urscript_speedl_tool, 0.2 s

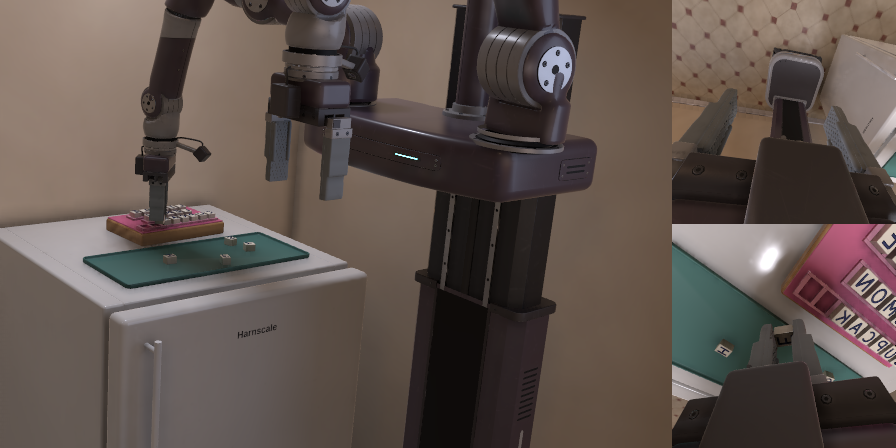R -319 479 1780, 0 100 0, -1 0 100, 20. L -20 234 1072, 0 100 0, -65 0 76, 94. Base. Camera 554, 2 26 97, 100 -8 0

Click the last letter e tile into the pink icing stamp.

speedl(in_tool([0.026, 0.111, 0.007, 0.02, -0.02, -1.71]), a=5) # right
rq_move(255) # right
speedl(in_tool([0.000, 0.000, 0.000, 0.00, 0.00, 0.00]), a=5) # left
rq_move(0) # left
set_base([0.000, 0.000, 0.00])
